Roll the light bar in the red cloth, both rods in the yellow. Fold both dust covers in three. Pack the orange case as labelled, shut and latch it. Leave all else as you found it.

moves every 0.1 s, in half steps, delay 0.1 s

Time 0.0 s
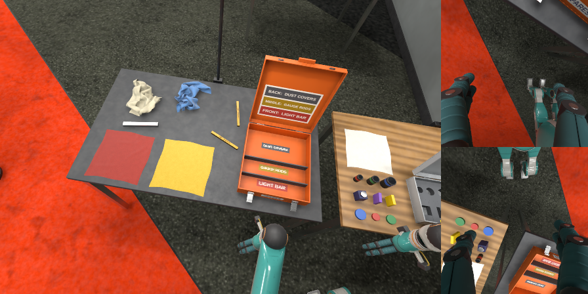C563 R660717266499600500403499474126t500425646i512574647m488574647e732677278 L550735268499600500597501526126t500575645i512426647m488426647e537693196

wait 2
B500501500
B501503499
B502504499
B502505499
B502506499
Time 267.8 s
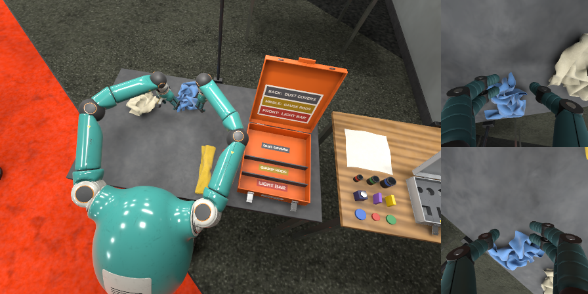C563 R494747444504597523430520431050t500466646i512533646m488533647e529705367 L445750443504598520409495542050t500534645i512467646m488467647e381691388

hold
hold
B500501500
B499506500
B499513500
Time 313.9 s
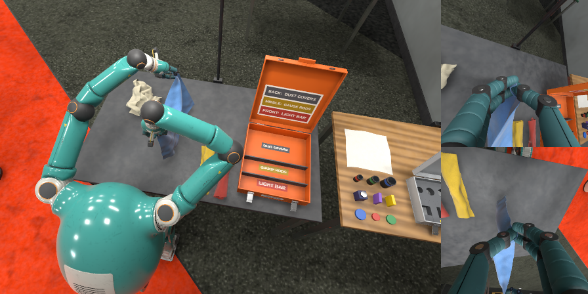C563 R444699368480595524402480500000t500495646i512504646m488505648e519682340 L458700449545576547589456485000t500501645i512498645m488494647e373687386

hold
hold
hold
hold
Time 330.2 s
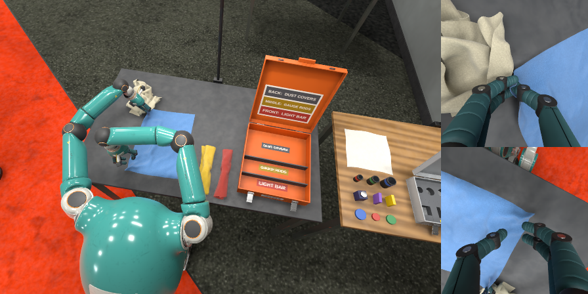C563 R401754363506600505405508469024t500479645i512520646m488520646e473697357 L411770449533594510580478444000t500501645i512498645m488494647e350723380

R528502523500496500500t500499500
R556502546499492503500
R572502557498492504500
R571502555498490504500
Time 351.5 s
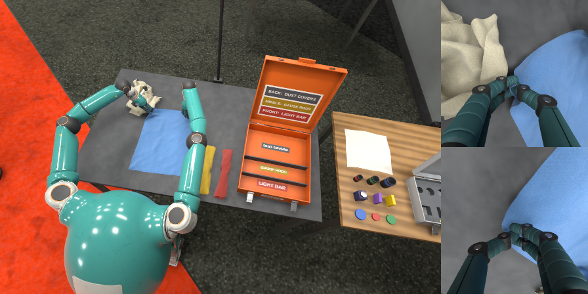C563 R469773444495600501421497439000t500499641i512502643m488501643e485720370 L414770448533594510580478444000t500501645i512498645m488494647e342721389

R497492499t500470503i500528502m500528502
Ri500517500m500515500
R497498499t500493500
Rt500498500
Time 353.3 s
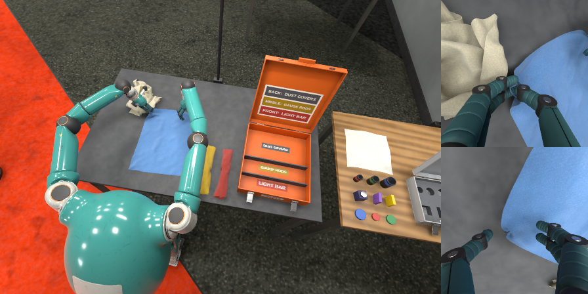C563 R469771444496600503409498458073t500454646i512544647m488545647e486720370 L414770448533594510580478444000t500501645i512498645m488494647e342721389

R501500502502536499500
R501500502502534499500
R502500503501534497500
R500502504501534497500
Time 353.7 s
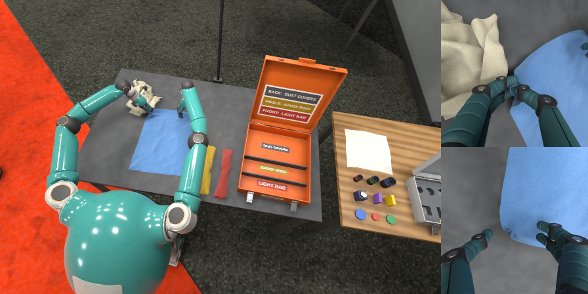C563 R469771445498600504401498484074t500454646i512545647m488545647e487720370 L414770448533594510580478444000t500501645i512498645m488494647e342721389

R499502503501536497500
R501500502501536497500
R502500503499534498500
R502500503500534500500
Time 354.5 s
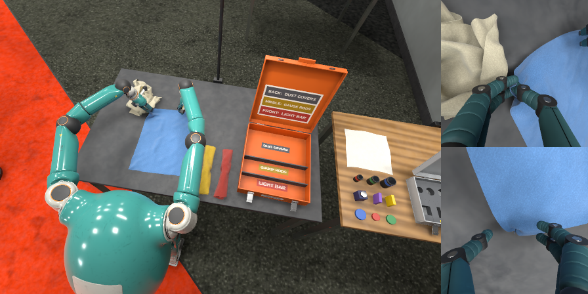C563 R470772446503600505408501539074t500454646i512545647m488545647e483720370 L414770448533594510580478444000t500501645i512498645m488494647e342721389

R501506502502532499500
R501510502503530501500
R501512502504528500500e513500499
R501516502503526498500e509502499
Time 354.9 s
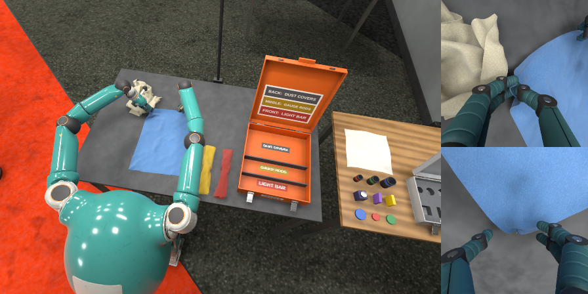C563 R470773446504600506419500559074t500454646i512545647m488545647e484721370 L414770448533594510580478444000t500501645i512498645m488494647e342721389

R500516500502526499500e506504499
R500516500503526501500
R501504502503516501500
R502502499500506500500
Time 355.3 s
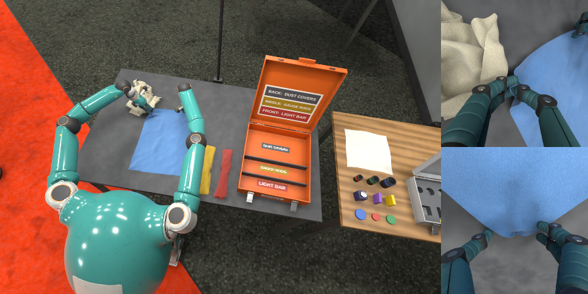C563 R470776447506600507431499572074t500454646i512545647m488545647e485722370 L414770448533594510580478444000t500501645i512498645m488494647e342722389

hold
hold
hold
R500502500
R500504500
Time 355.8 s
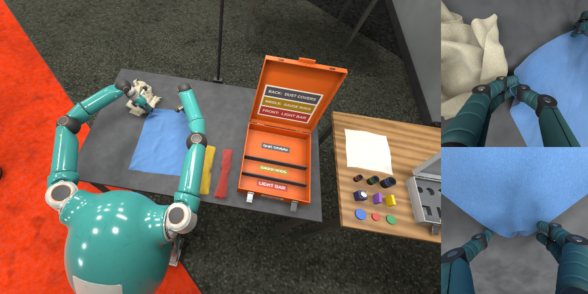C563 R470776447506600507433499574074t500454646i512545647m488545647e485722370 L414770448533594510580478444000t500501645i512498645m488494647e342722389

R500506500
hold
R500502500
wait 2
R500502500t500508500i500491500m500492500
R500504500t500512500i500488500m500488500
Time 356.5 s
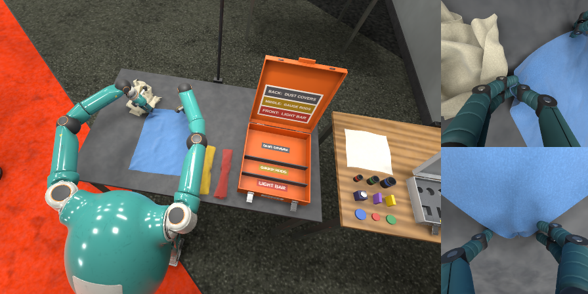C563 R470777447506600507433499574074t500454646i512545646m488545647e485722370 L414770448533594510580478444000t500501645i512498645m488494647e342722389

Rt500512500i500488500
Rt500512500i500488501m500488500
Rt500512500i500488501m500488500
Rt500512500i500488500m500487500
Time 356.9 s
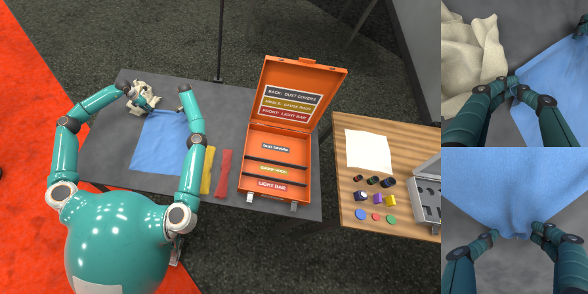C563 R470777447506600507433498574050t500467646i512534646m488533647e485722370 L414770448533594510580478444000t500501645i512498645m488494647e342722389

Rt500506500i500487500m500494500
Rt500505500i500494500m500494500
Rt500503500i500494500
Rt500507498i500495498m500494498
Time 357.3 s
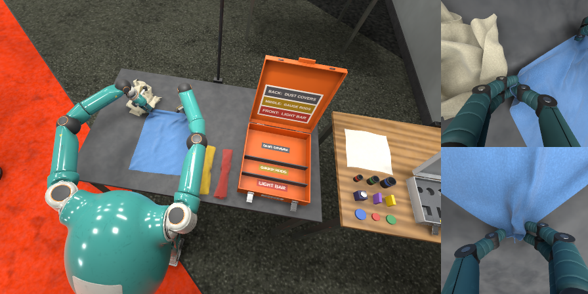C563 R470777447505600508432498574028t500478646i512525647m488522647e486722370 L414770448533594510580478444000t500501645i512498645m488494647e342722389

Rt500516494i500486496m500487496
Rt500521491i500481494m500483494
Rt500514494i500486496m500489496
Rt500504500i500494499m500496499
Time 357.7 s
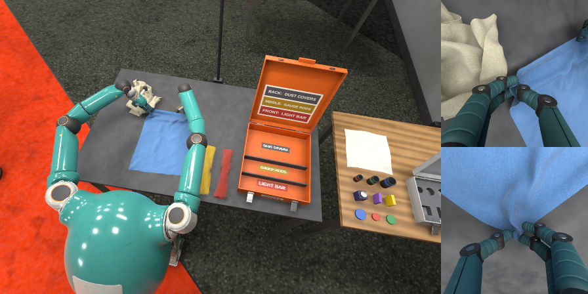C563 R470777447506600507433499574004t500492641i512516644m488511644e485722370 L414770448533594510580478444000t500501645i512498646m488494647e342722389

Rt500499502i500498501m500499501
R501502502t500497502i500499501m500501501
R501504502t500497502m500501501
Rt500497502i500500501m500501501
Rt500497502i500501501m500502501
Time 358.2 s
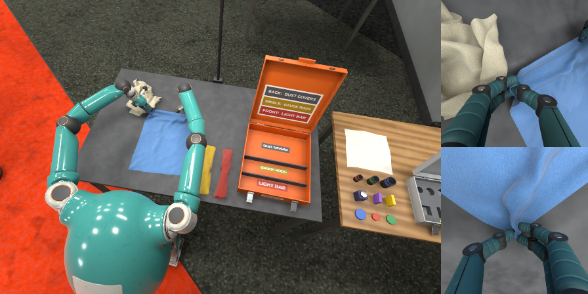C563 R470777447506600507433499574004t500491643i512514645m488510645e485722370 L414770448533594510580478444000t500501645i512498646m488494647e342722389

Ri500502501
Rt500498501m500501501
Rt500498501
hold
Rt500498501
hold
Ri500501501
Rt500498501
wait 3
Rt500504498i500496499m500496498
R502504499t500514493i500489496m500488495
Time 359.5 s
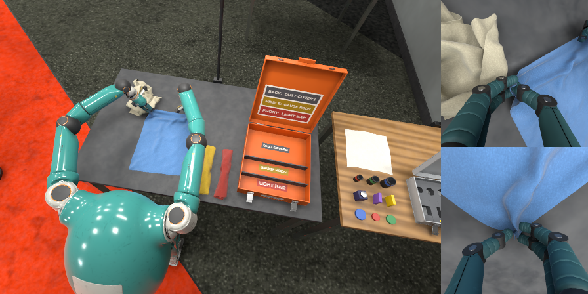C563 R470777447506600507433499574008t500488645i512515646m488512646e485722370 L414770448533594510580478444000t500501645i512498646m488494647e342722389

Rt500523487i500482492m500481491
Rt500522487i500481491m500482491
Ri500481492
hold
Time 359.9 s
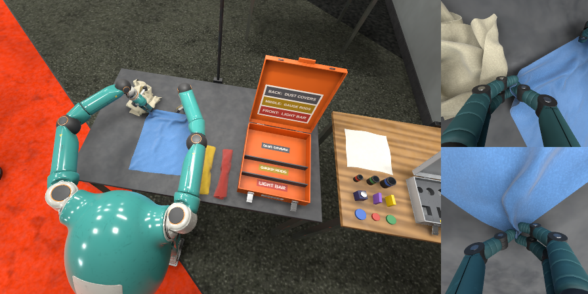C563 R470777447506600507433499574000t500493642i512513645m488508644e485722370 L414770448533594510580478444000t500501645i512498646m488494647e342722389

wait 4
R500496500
R501492497
R500486496
R499480494
R498476492
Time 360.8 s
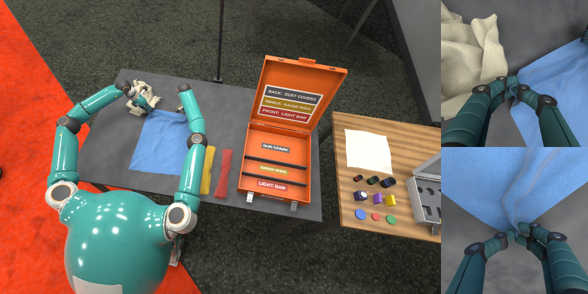C563 R470776446506600507433499574000t500493642i512513645m488508644e486722370 L414770448533594510580478444000t500501645i512498646m488494647e342722389

R497478490
R499486494
hold
hold
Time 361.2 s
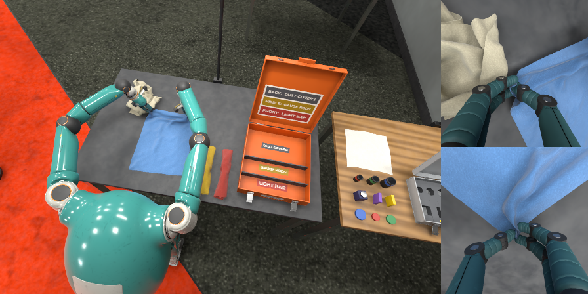C563 R469772445506600507433499574000t500493642i512512645m488508644e489719369 L414770448533594510580478444000t500501645i512498646m488494647e342722389

hold
R497490495502500496500 L499488498503508501500
R494478490503500493500 L500478496505516501500
R494472490505500492500 L500472496507520503500
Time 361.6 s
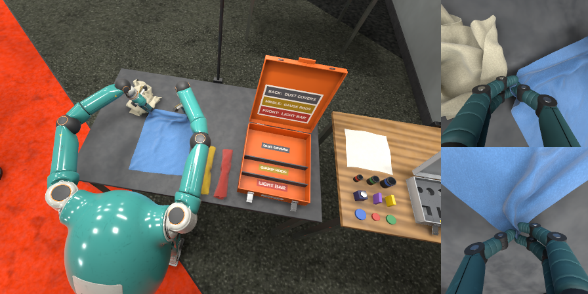C563 R469770444508599508433499574000t500493642i512512645m488508644e489719369 L414769448533594510578479441000t500501645i512498646m488494647e342721389

R494474490504500495500i500481492 L500474496507520503500
R493476488504500495500 L499474494507520503500
R492474486503500493500i500481491 L498474492507520503500
R493474481505500492500 L496472486508522502500
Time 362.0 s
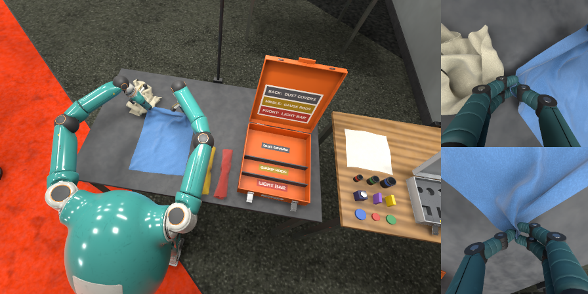C563 R468764442512599511433500574000t500493642i512512645m488508644e493716368 L414763447532594510569484429000t500501645i512498645m488494647e341719389

R493474476506500491500t500521487 L495472480510522501500
R491474473508500490500 L493470476511524503500
R491472473508500490500 L493472476511524503500
R491474470508500490500e522476487 L493474474511524503500
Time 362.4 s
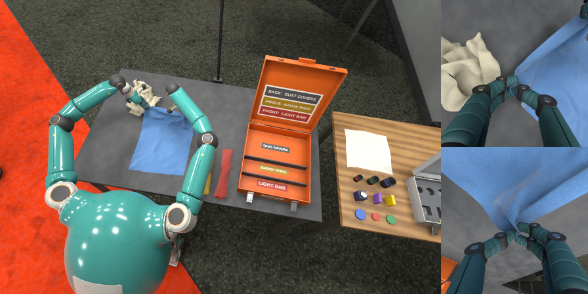C563 R466759437518597517433500574000t500493642i512512645m488508644e497713366 L412757442533594512556491417000t500501645i512498645m488494647e338716387

R490476468508500490500 L491476470511524503500
R491480466508500490500 L491476466514524503500
R492484463508500490500 L492480463514522503500
R491488459508500490500 L491486461511520503500
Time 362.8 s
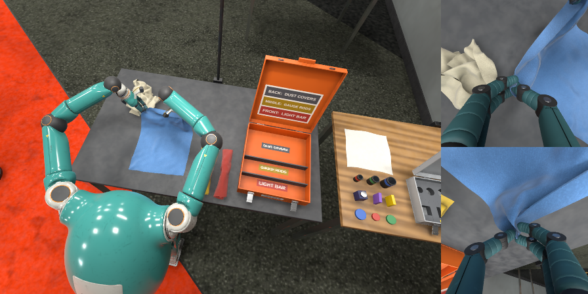C563 R464754430525594523432500574000t500493642i512512645m488508644e502708364 L411752436533593515541500409000t500501645i512498645m488494647e332714385

R491488459508502490500 L491488461511520503500
R491490459509502488500 L491490461511520503500
R491494461509500488500 L491494461511520503500
R492500463506500491500e506480491 L490500464509516504500
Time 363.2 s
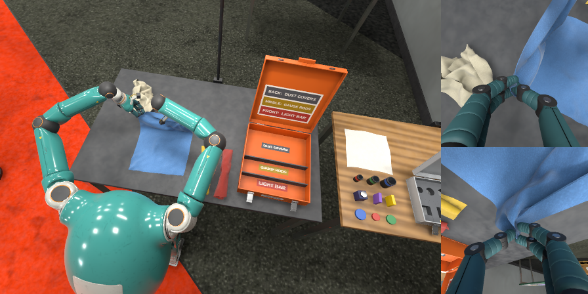C563 R462751421533590530433500574000t500493642i512512645m488508644e505706362 L409750427534592518527509404000t500501645i512499645m488494647e325713382

R491506466505500492500e504468488 L491506466508512502500
R492510467505500492500 L494510466508510502500
R492512467505500492500 L492514467508510502500
R493512469506500494500e500488496 L495514468508510502500
